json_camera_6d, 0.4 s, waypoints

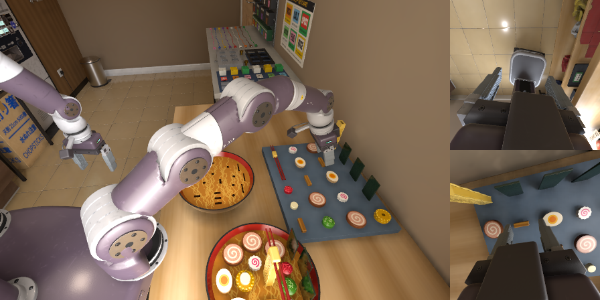R 339 17 745, 37 67 64, 8 67 -74, 56. L -424 52 735, 3 75 67, 100 4 -9, 94. Base. Camera 594, -3 -74 -67
{"right": {"position": [0.339, 0.017, 0.745], "rotation": [0.924, -0.328, -0.196, 0.079, 0.666, -0.742], "gripper": 0.056}, "left": {"position": [-0.424, 0.052, 0.735], "rotation": [0.094, -0.665, 0.741, 0.995, 0.040, -0.091], "gripper": 0.094}, "base": [0.000, 0.000, 0.000]}

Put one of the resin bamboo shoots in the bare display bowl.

{"right": {"position": [0.341, 0.010, 0.751], "rotation": [0.924, -0.333, -0.189, 0.088, 0.665, -0.742], "gripper": 0.056}, "left": {"position": [-0.424, 0.052, 0.736], "rotation": [0.094, -0.666, 0.740, 0.995, 0.039, -0.092], "gripper": 0.094}, "base": [0.000, 0.000, 0.000]}
